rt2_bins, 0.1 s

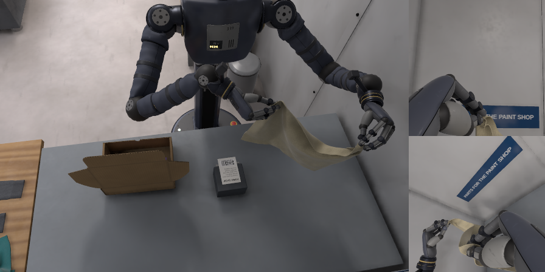R 506 85 474, 4 100 -6, 95 -6 -31, 0, tips 18 42 125, 24 53 126, 7 46 125, -13 47 122, -27 49 109. L 660 309 467, 66 -62 -42, -69 -28 -67, 0, tips 10 -41 124, 21 -45 124, 5 -53 126, -12 -47 122, -28 -49 109. Base. Camera 986 -214 1196, -49 9 -87, 14 99 3

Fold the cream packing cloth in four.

0 127 129 132 122 129 127 255 128 128 128 128 128 128 128 128 128 128 128 128 128 128 128 128 127 120 117 133 131 255 128 128 128 128 128 128 128 128 128 128 128 128 128 128 128 128 128 128
